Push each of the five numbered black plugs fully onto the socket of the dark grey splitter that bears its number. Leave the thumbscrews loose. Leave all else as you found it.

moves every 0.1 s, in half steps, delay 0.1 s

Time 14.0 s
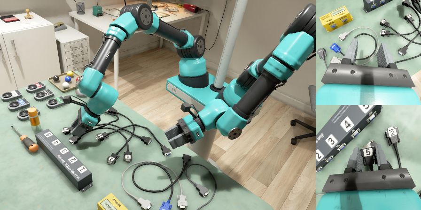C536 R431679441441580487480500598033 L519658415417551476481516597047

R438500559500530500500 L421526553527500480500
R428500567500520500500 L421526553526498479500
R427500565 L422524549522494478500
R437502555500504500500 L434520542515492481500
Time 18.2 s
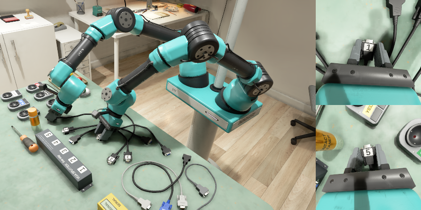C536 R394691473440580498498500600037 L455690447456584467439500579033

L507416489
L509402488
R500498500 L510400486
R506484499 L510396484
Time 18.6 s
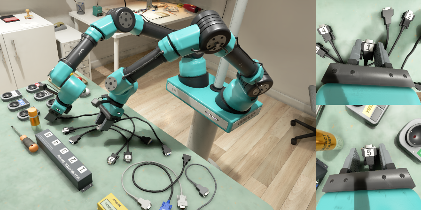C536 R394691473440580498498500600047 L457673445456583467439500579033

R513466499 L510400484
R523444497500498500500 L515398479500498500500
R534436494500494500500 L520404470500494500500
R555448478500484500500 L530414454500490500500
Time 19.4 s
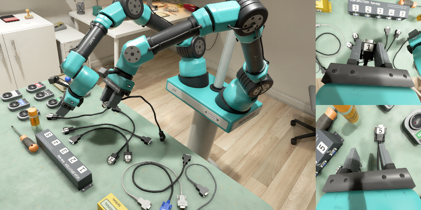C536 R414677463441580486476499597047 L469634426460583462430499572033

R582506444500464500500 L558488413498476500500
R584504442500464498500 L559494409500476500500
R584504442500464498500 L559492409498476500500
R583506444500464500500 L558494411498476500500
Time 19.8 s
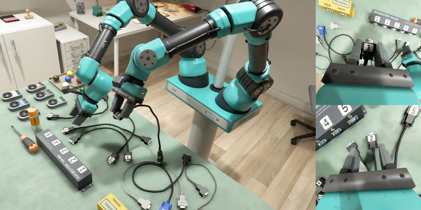C536 R432678451447580471451499587047 L482631407467583455419499558033

R583506444500464500500 L560494412498476500500
R583504444500464498500 L560494412500476500500
R583504444500464498500 L558494413500476500500
R588506443498462500500 L558494415498476500500
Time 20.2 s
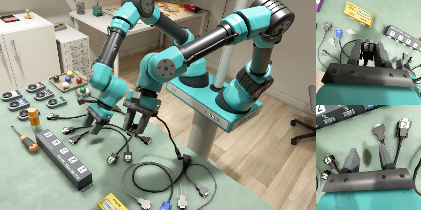C536 R450679439457580459429499571047 L495630387476583449410499543033

R585506445498464500500 L551496424498478500500
R578504449500466498500 L536496445499484498500
R571504453500470498500 L523498464500490498500
R551504467500478500500 L510498484500496500500
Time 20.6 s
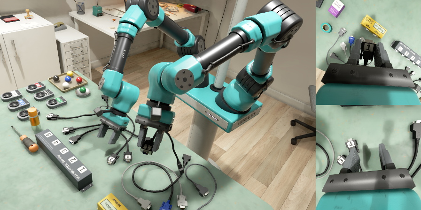C536 R467680428468580449414499552047 L504629374483582446405500530033

R534502477500484500500
R515500489
R505500497
hold
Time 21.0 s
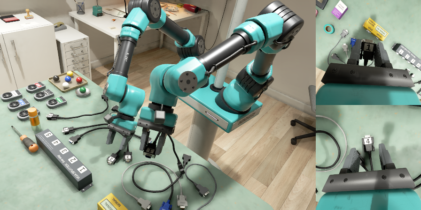C536 R475680423475580446409499541047 L506629372484582445404500528033

hold
R496512491498500500497
R492524482
R489538477500502498500
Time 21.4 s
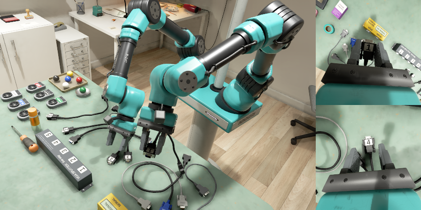C536 R475682422475580446409499541044 L506629372484582445404500528033

R488542474
R491540479
R495528486
R498514493
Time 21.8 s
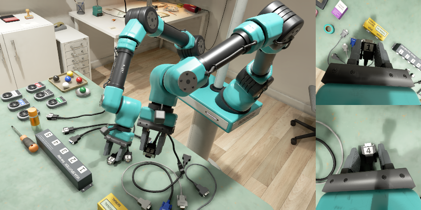C536 R472691417475580446409500542044 L506629372484582445404500528033

hold
hold
R500500500500500500460
R500500500500500500460
R500500500500500500460
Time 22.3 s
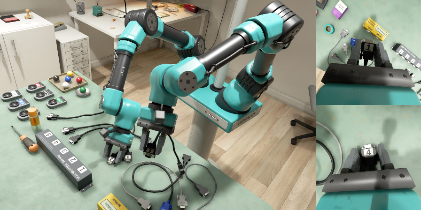C536 R472691416475580446409500542037 L506629372484582445404500528033

R500500500500500500466
hold
hold
R496484501
R489468503
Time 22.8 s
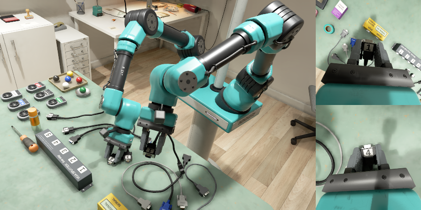C536 R472691416475581446409500542033 L506629372484582445404500528033

R471456509498504500500
R450454519498510500500
R429468530500516500500
R416488539502518499500
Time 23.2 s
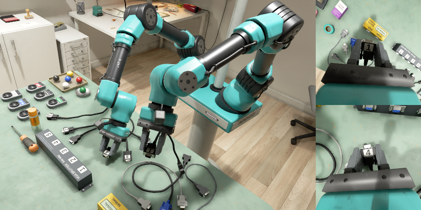C536 R464682419472580447411501546033 L506629372484582445404500528033

R409496546502520499500
R409498544500520500500
R409500544500522500500
R412502540500522500500
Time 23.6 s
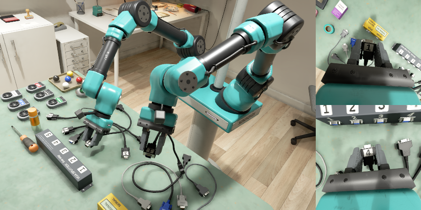C536 R444681429465581452420501559033 L506629372484582445404500528033

R419510530500518500500
R433522515502512500500
R457526500502506500500
R477522492
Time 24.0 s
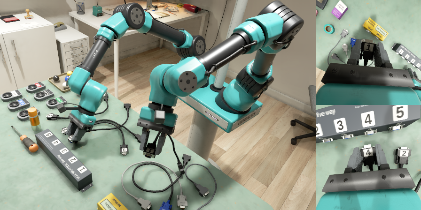C536 R429684434460581457427501568033 L506629372484582445404500528033

R491514494
hold
R500498498 L502500500
hold
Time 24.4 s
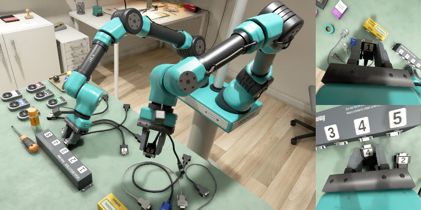C536 R427687433460581457427500569033 L506629372484582445404500528033

hold
hold
hold
R497500497498500500500
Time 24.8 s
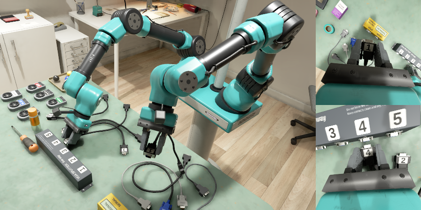C536 R427687433460581457427500569033 L506629372484582445404500528033

R494498492
R492498492
R494500492
R494500492
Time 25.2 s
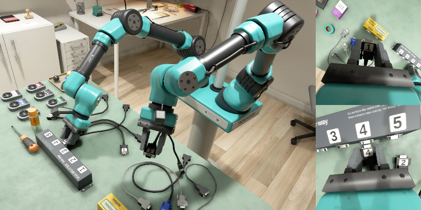C536 R425686431460581456427501569033 L506629372484582445404500528033

R492500492
R490500489
R489502487
R488502489
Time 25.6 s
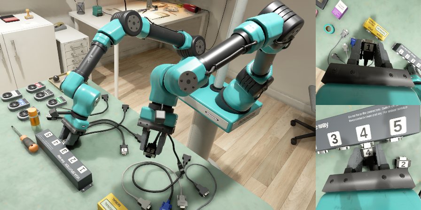C536 R425686430461581457427501569033 L506629372484582445404500528033

hold
R495502495
R499502498
R500502500
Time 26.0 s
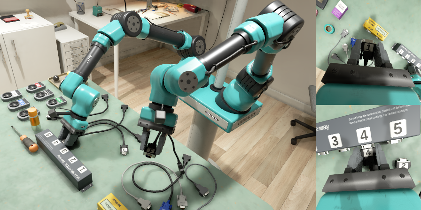C536 R424686430460581457427501569033 L506629372484582445404500528033

R501500502
hold
hold
R500500500500500500500
hold
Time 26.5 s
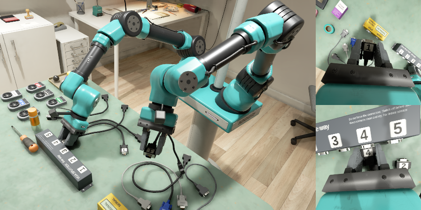C536 R424686430460580456427501569033 L506629372484582445404500528033

hold
hold
R500500500500500500514
hold
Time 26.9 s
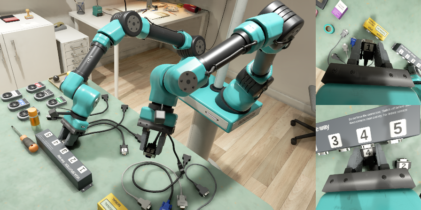C536 R424686430460580456427501569037 L506629372484582445404500528033

hold
hold
R501494502
R507482506500498502500
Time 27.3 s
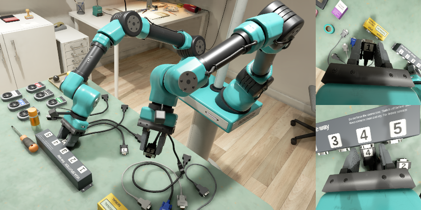C536 R424686430460580456427501569047 L506629372484582445404500528033

R514466510499494506500
R527452515495490511500
R543450517495484513500
R562472515495476513500
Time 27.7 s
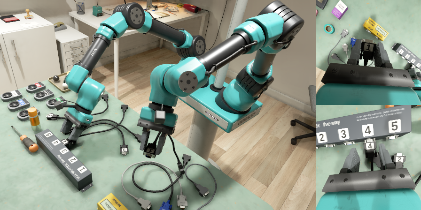C536 R430677433458576451422498563047 L506629372484582445404500528033

R573492512495470513500
R574502508496470509500
R574504508496468507500
R574504510497466505500
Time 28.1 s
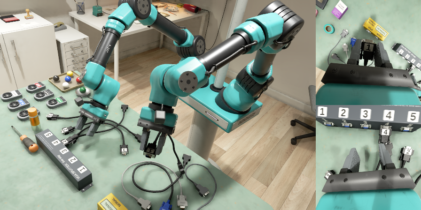C536 R446676435465570438410493544047 L506629372484582445404500528033

R574504510498466501500
R572504509498468500500
R570504509500468498500
R562506509502472499500
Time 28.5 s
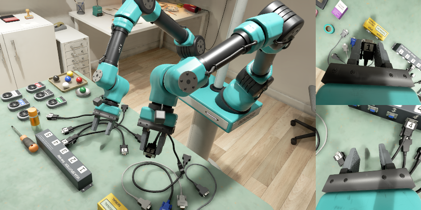C536 R462677437481569431402493520047 L506629372484582445404500528033

R553506509503474497500
R553504509505472495500
R559504510507470496500
R561504511509468496500
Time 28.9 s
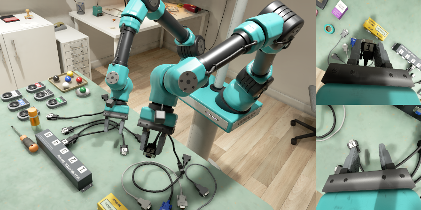C536 R474677439498572430400495499047 L506629372484582445404500528033

R555506511509472496500
R546504507509478498500
R532502506506486499500
R516500502502492499500
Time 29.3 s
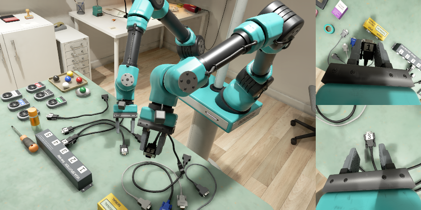C536 R483678441510576435402497482047 L506629372484582445404500528033

R506502501
hold
R500500500
hold
R498504493502500500500
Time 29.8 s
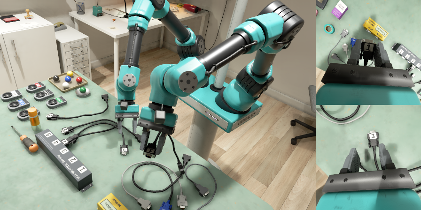C536 R485679441512576436402498480047 L506629372484582445404500528033

R497510485502502500500
R495520470502504499500
R491530459505506497500
R494538457
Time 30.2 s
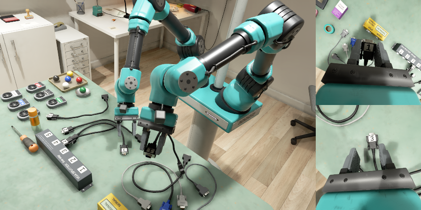C536 R483682436511577437402499482047 L506629372484582445404500528033

R498538467502502499500
R500534475
R502526484
R500516492
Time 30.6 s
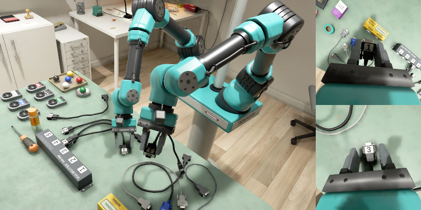C536 R483689430511578439401501484047 L506629372484582445404500528033

R500508498
hold
R500500500500502500460
R500500500500502500460
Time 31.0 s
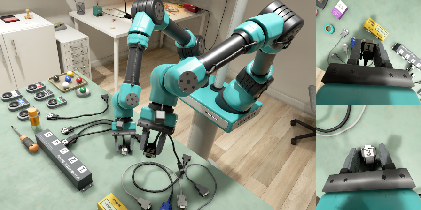C536 R483691429511578439401501484047 L506629372484582445404500528033

R500500500500500500460
R500498500500500500465
hold
R500500500
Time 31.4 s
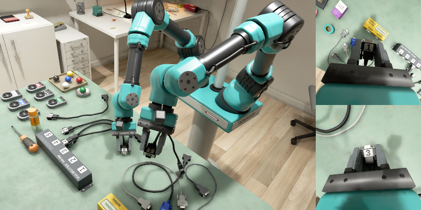C536 R483691429510578439401501484033 L506629372484582445404500528033

hold
hold
R498496500
R493484496
R482472489
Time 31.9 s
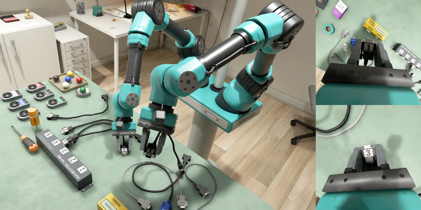C536 R483690429510578439401501484033 L506629372484582445404500528033

R460464480498504500500
R435466472498508500500
R416480465498510500500
R406494463496514499500
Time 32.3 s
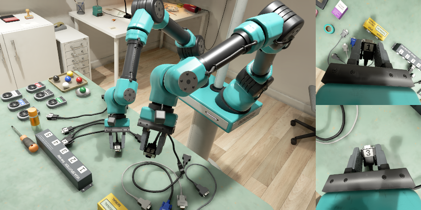C536 R472683424509578437401501488033 L506629372484582445404500528033

R409498470490520498500
R419498478484524498500
R443498490480526499500
R465498500479528501500
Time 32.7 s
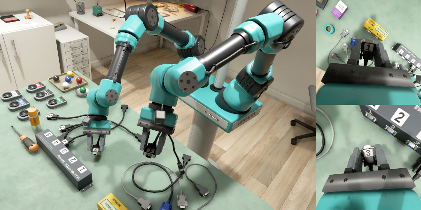C536 R455683418501573432400503501033 L506629372484582445404500528033

R476496506483532502500
R479498509487534503500
R478500513493534502500
R478500513498534501500
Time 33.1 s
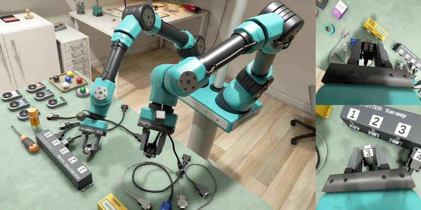C536 R448682419481563425404503527033 L506629372484582445404500528033

R485500511502528500500
R490502508504520501500
R490502506504516499500
R490500506505516497500
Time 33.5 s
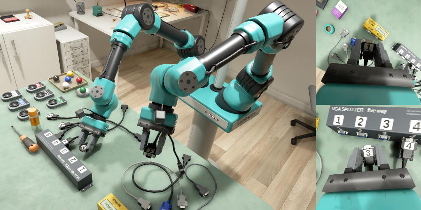C536 R445682422466563430411502545033 L506629372484582445404500528033

R486500509509522496500
R483502512512526493500
R481506512513526489500
R480508507513524489500
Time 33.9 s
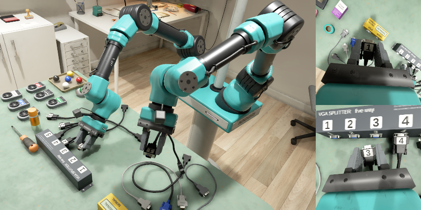C536 R442683423458568440418501558033 L506629372484582445404500528033

R482514498511516490500
R480518489506510493500
R486514490
hold
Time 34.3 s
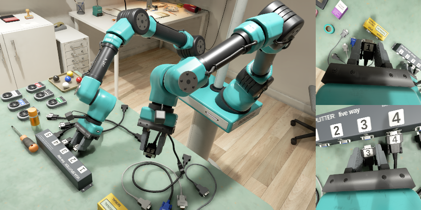C536 R438685423456576451427502568033 L506629372484582445404500528033

hold
hold
R497500495
R494500492
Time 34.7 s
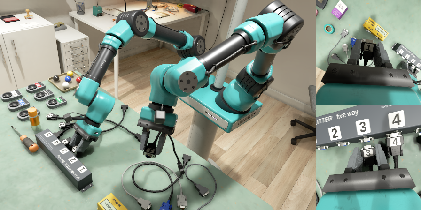C536 R437686422456576451427502569033 L506629372484582445404500528033

R492500492498502500500
R492500492
R494500492
R494500492
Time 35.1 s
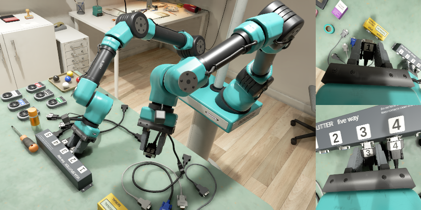C536 R436686421456576451428503569033 L506629372484582445404500528033

R490500489500498502500
R489500487
R489500487
hold
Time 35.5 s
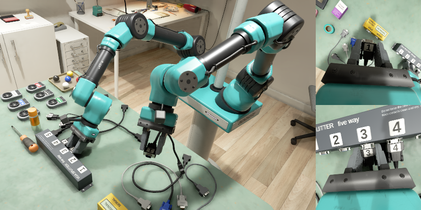C536 R435686420456576452427502569033 L506629372484582445404500528033

R495500495
R497500497
R500500500
R502500500
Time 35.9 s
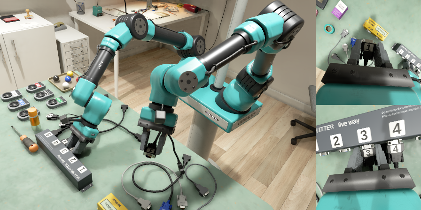C536 R435686420456575451427502569033 L506629372484582445404500528033

hold
hold
hold
R502500500500500500514
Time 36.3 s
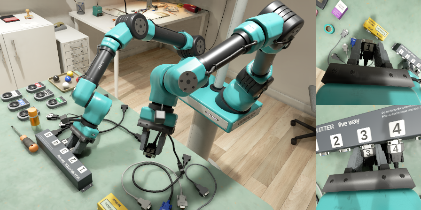C536 R435686420456575451427502569033 L506629372484582445404500528033

hold
hold
hold
R501498502
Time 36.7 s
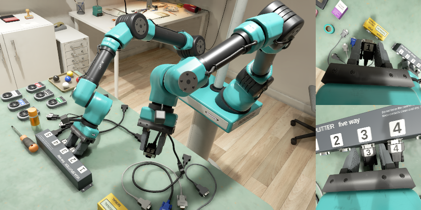C536 R435686420456575451427502569047 L506629372484582445404500528033

R505486505
R507470512
R502456533500506500500
R492452558500512502500
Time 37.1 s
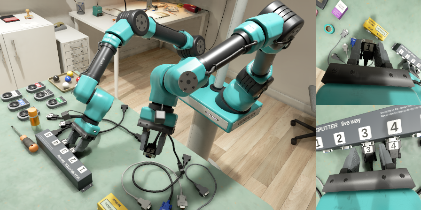C536 R436682422455575451428502569047 L506629372484582445404500528033

R478472581499518506500
R463498594498524508500
R455508602496528507500
R455510602496528507500
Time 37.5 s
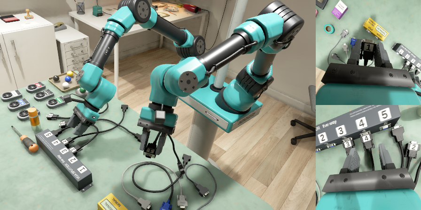C536 R429678443444572458441501581047 L506629372484582445404500528033

R456510598498526508500
R457510593499526506500
R468508573499520506500
R480506547499514504500
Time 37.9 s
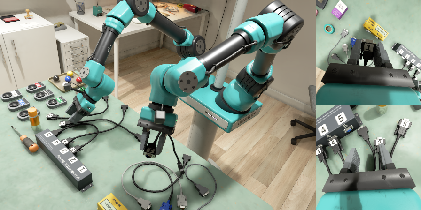C536 R421679462435568467455501589047 L506629372484582445404500528033

R490504524
hold
hold
hold
R489508495500502502493
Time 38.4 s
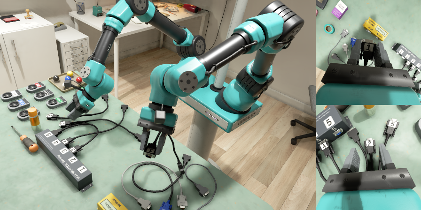C536 R419680465433567469458501591047 L506629372484582445404500528033

R476518490500504502500
R468532488
R466536488500502502500
R474536490
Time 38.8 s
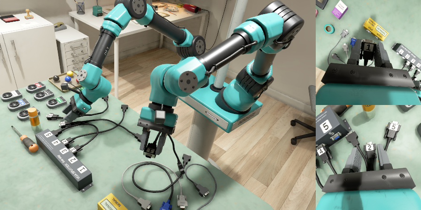C536 R414685463432567470460500592040 L506629372484582445404500528033

R483524492
R491512496
R498506500
hold
